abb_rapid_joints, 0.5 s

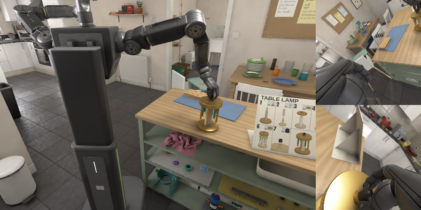R joints 28 113 -82 102 74 -65 146, 130 -657 1040, 0 0 -100, -78 -62 0, 26, tips 11 19 105, 20 57 105, 6 57 105, -8 36 47, -18 35 43. L joints 129 51 -113 107 124 -55 -13, 481 122 1332, -1 -2 -100, -46 89 -1, 37, tips 12 -14 105, 19 -64 105, 5 -64 105, -8 -34 55, -18 -33 50. Torso joints 901. Base. Camera -842 -379 1476, 89 4 -45, 4 -100 -1
T_ROB_R: MoveAbsJ [28.3,112.8,-82.1,102.0,73.8,-64.6,146.0], vmax, fine, tool0;
T_ROB_R: g_MoveTo 25.6;
T_ROB_R: Set_thumb [11.0,19.0,104.6];
T_ROB_R: Set_index [20.2,57.1,105.4];
T_ROB_R: Set_middle [5.8,57.2,105.0];
T_ROB_R: Set_ring [-8.2,35.7,47.2];
T_ROB_R: Set_little [-18.2,34.9,42.9];
T_ROB_L: MoveAbsJ [128.8,50.5,-112.5,106.5,124.2,-55.0,-13.2], vmax, fine, tool0;
T_ROB_L: g_MoveTo 37.3;
T_ROB_L: Set_thumb [12.4,-14.3,104.6];
T_ROB_L: Set_index [19.5,-64.3,105.1];
T_ROB_L: Set_middle [5.5,-64.2,105.1];
T_ROB_L: Set_ring [-8.0,-34.1,55.4];
T_ROB_L: Set_little [-18.0,-33.2,49.5];
Set_torso [900.7];
Set_base [0.0,0.0,0.0];

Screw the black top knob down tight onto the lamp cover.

T_ROB_R: MoveAbsJ [31.0,122.7,-98.8,112.3,20.7,-29.5,136.0], vmax, fine, tool0;
T_ROB_R: g_MoveTo 27.9;
T_ROB_R: Set_thumb [12.0,18.5,104.6];
T_ROB_R: Set_index [20.2,58.9,105.4];
T_ROB_R: Set_middle [5.8,58.5,105.0];
T_ROB_R: Set_ring [-8.2,34.0,52.3];
T_ROB_R: Set_little [-18.0,33.1,47.6];
T_ROB_L: MoveAbsJ [128.8,50.5,-112.5,106.5,124.2,-54.9,-13.2], vmax, fine, tool0;
T_ROB_L: g_MoveTo 37.2;
T_ROB_L: Set_thumb [12.6,-14.2,104.6];
T_ROB_L: Set_index [19.5,-65.0,105.0];
T_ROB_L: Set_ring [-8.0,-34.1,55.0];
T_ROB_L: Set_little [-17.7,-33.2,48.8];
